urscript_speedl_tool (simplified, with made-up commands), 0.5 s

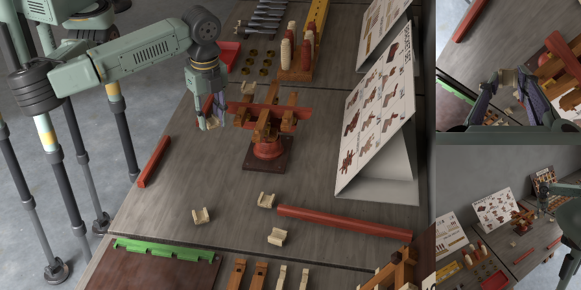R -81 764 1089, 0 100 0, 88 0 48, 33. Base. Camera 939, -5 61 79, 100 8 0

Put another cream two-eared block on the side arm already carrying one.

speedl(in_tool([-0.003, 0.066, -0.041, -0.01, 0.00, 0.72]), a=5)
rq_move(253)
set_base([0.000, 0.000, 0.000])
